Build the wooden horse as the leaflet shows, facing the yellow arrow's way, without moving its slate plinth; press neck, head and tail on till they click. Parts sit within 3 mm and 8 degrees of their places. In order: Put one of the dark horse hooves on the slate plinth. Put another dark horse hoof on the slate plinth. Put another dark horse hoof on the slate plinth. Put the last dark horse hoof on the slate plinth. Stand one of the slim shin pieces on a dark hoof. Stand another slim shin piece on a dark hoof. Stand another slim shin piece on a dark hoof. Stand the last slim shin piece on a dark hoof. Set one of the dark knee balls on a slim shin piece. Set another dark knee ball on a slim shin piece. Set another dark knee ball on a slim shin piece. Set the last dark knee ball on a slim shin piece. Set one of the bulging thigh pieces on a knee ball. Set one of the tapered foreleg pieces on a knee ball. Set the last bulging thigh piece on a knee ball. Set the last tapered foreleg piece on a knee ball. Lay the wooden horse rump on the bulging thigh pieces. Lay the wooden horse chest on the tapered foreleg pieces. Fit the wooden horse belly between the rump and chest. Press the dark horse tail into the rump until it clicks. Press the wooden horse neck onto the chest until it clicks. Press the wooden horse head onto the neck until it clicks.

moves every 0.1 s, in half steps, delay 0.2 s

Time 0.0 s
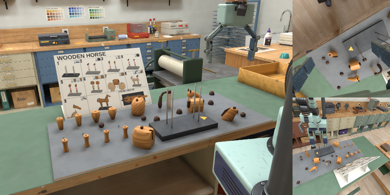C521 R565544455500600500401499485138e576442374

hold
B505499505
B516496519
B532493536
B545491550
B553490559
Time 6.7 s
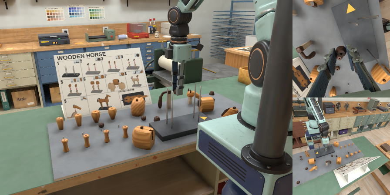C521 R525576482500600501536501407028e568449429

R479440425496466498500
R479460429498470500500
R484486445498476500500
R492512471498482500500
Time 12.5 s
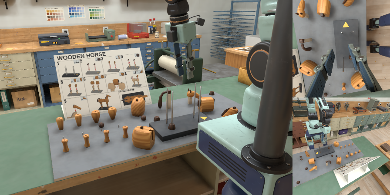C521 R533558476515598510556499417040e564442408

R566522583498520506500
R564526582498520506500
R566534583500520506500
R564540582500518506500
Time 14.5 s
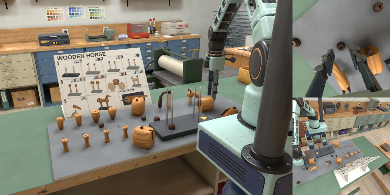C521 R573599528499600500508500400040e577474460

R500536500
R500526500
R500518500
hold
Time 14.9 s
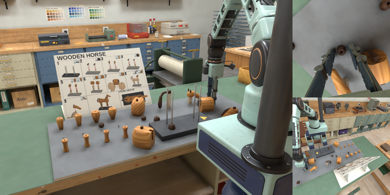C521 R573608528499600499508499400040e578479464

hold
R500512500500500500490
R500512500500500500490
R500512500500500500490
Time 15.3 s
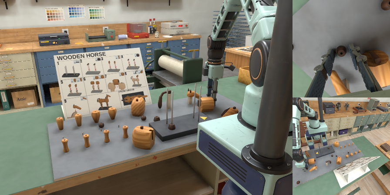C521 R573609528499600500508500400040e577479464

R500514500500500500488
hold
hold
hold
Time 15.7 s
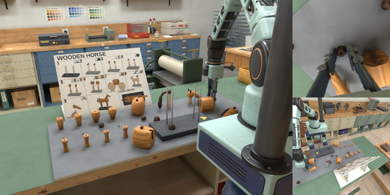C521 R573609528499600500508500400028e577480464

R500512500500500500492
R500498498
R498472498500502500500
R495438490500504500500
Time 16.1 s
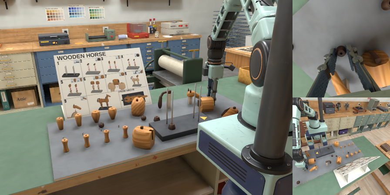C521 R573609528499600500508500400027e577479464

R490412479500504500500
R483408463498506500500
R474410450498506500500
R469424436498506500500
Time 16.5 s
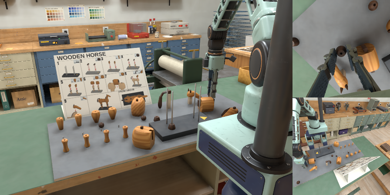C521 R571595525499600500505500400027e577472458

R467434428498506500500
R464442422498506500500
R462446419498506500500
R460452415498506500500
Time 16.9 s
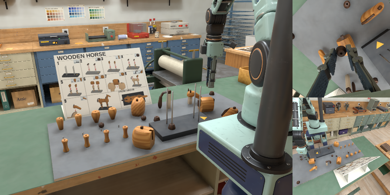C521 R565579511499600501500501400027e574457443

R458454413496506500500
R460456413496506500500
R460456413498506500500
R460462415498506500500
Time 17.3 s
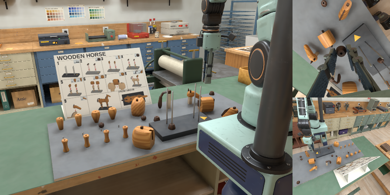C521 R556568492500600500496500400027e570447425

R464472424498506500500
R472488442
R481508461498504500500
R489516481
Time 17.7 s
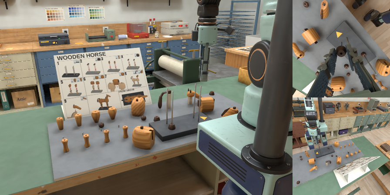C521 R548561475500600501491501400027e569442406

hold
hold
hold
R502506500500500502500
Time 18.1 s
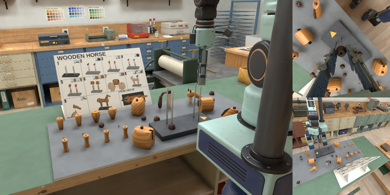C521 R546563471500600500490500400027e569441404

R500512498
R500516498
R500516500
R500520500
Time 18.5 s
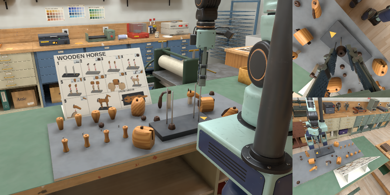C521 R546564471499600500490500401027e569441404

R500526500
R500538500
R500550500
R500558500
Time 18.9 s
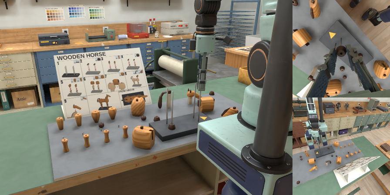C521 R546570471499600500490500400027e569442407

R500562500
R500566500
R500564500
R500556500
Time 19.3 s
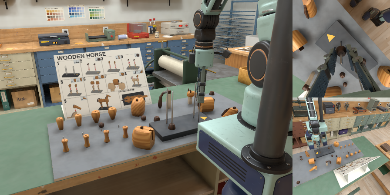C521 R546585471499600499490499401027e567446420

R500548498500500502500
R502536498501500514500
R506528498504500528500
R508522497502500534500
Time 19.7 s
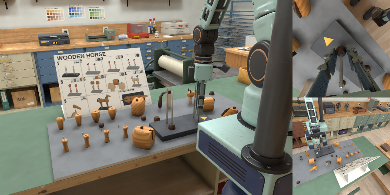C521 R546594471498600499490499401027e565449428

R508516497502500534500
R506516498502500534500
R508514497502500534500
R504514498502500522500
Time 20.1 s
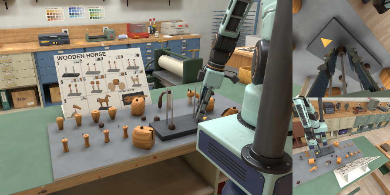C521 R548599471474597502490500401027e582452433

R502516498501500508504
R500514498
R500508498
hold
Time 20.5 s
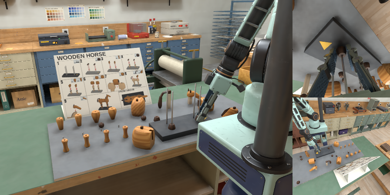C521 R548602471462592504489500401027e601459437

hold
hold
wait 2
R500500498500498500512
hold
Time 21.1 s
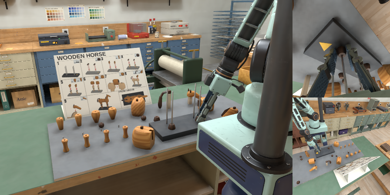C521 R548602471462592504490500401027e601459438

R500500500500500500500
R500500502
R500486502
R500460500
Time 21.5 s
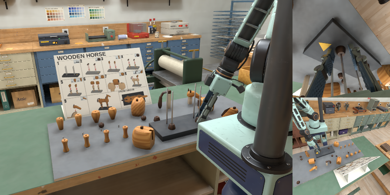C521 R548602471462592503490500400039e601459438

R500432500
R500410500e456444415
R500396500
R500392500
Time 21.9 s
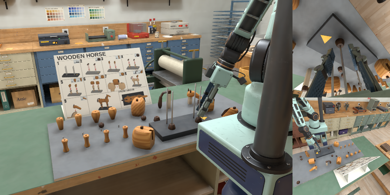C521 R549589471462592504490500400039e595450425

R502396504500502500500
R503396510498508498500
R510420529498514496500
R523454567498522494500
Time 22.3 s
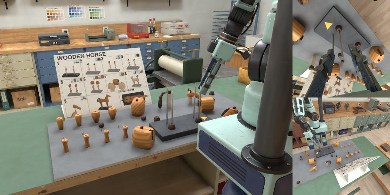C521 R549569471463593505488500401039e583443408

R535492592495528492500
R537522598495528490500
R535534596497528490500
R533538594497530490500
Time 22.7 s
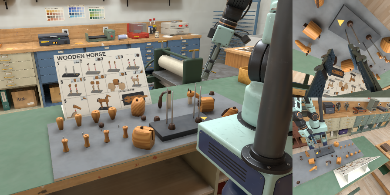C521 R554561486469595508472499404039e581442407

R535540594497530490500
R535542594497530490500
R535542594497530490500
R535540594497530490500
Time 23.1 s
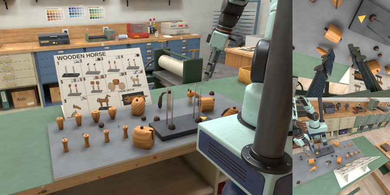C521 R562570506478597510452498413039e590450426

R535540592495528490500
R537540594495530490500
R537540594495530490500
R535540592495530490500
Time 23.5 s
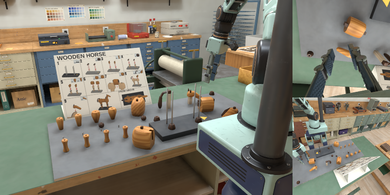C521 R569579526487599508434497425039e590461445

R535542592493528490500
R535542594493530492500
R532542588494528494500
R527544572496524494500
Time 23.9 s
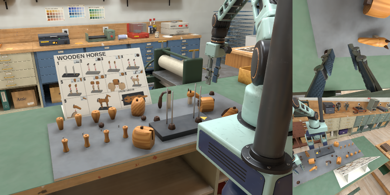C521 R577589549495600503417498444039e586484466

R520542553498520496500
R510536531498514496500
R505526516500508498500
hold
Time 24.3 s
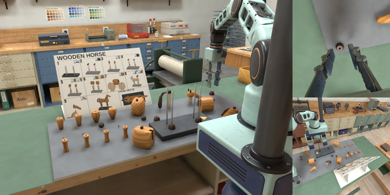C521 R582598560499600499409498458039e583505476

hold
R500500500500500500500
hold
hold
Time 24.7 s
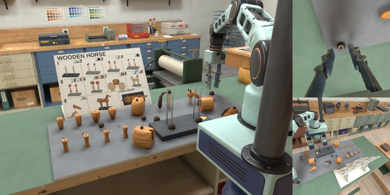C521 R582599561499600499409499458039e582506476

hold
R500520500
R500542502
R500548502
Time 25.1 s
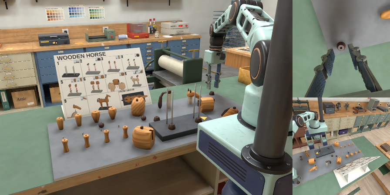C521 R582600561499600499409499459039e582507476

R500536502
R500526500
R500518500
R500514500
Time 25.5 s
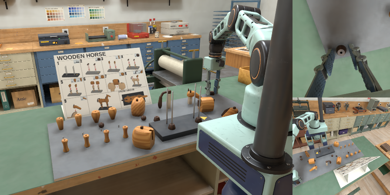C521 R582609561499600499409499459039e582512478

hold
hold
R500514500500500500490
R500514500500500500490
R500514500500500500490
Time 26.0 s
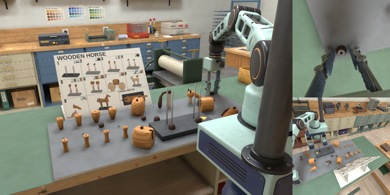C521 R582609561499600500409499459039e582512478

R500514500498500500490
R502514500500500500490
hold
hold
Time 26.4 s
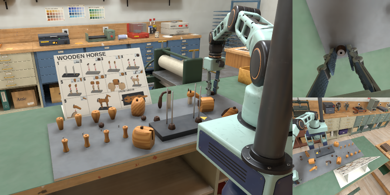C521 R582609561499600499409499459028e582513478

hold
R500500496
R497476492
R488450475
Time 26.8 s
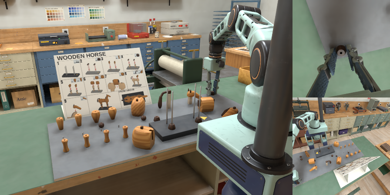C521 R582609561499600500409499459027e582512478

R476434450
R465438428
R460448419
R460454417
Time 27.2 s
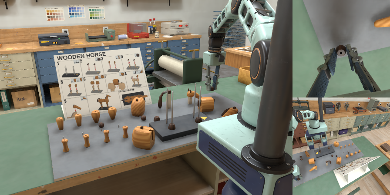C521 R578599553499600501409500459027e582498473

R460454415
R460452417e492428444
R458454419e492434442
R458454417
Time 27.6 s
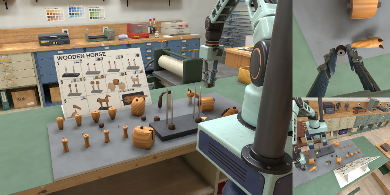C521 R570588535499600501409500459027e579475461

R458454419
R458454417
R460454417
R460454419
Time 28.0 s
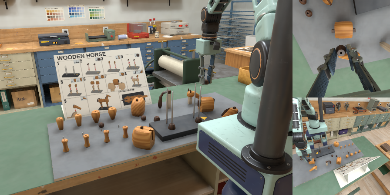C521 R561578517499600501409500459027e576461447

R458452419
R458452419
R458452417
R460458421
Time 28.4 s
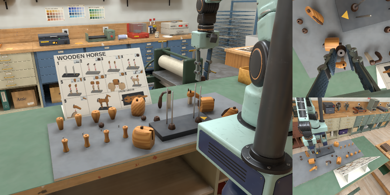C521 R553568499500600501409500459027e573450431

R463468427
R470486442
R481504463
R491512483
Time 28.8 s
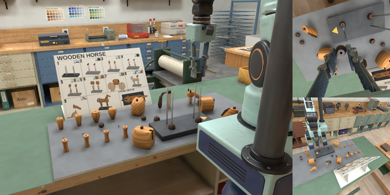C521 R545560483500600501409500459027e570443414

R496508494
hold
hold
hold
